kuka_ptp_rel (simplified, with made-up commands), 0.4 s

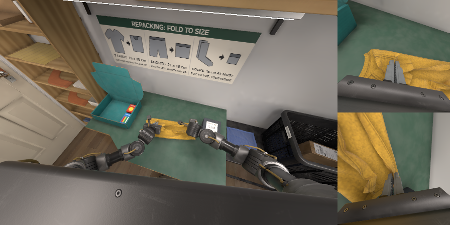R joints 29 20 -67 90 -3 -73 -14, 542 -116 31, 57 -6 -82, 81 -9 58, 4. L joints 13 23 -60 99 32 -53 28, 523 139 51, 76 -8 -65, -11 -99 0, 3. Torso joints 882. Base. Head 6 54. Camera 123 7 768, 58 6 -81, 10 -99 0

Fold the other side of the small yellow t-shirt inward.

R: PTP_REL {A1 3.32, A2 1.58, A3 -9.97, A4 0.36, A5 8.05, A6 0.94, A7 1.94}
R: GRIP(5.7)
L: PTP_REL {A1 -1.91, A2 0.35, A3 -1.19, A4 0.15, A5 2.69, A6 1.75, A7 -1.27}
L: GRIP(0.0)
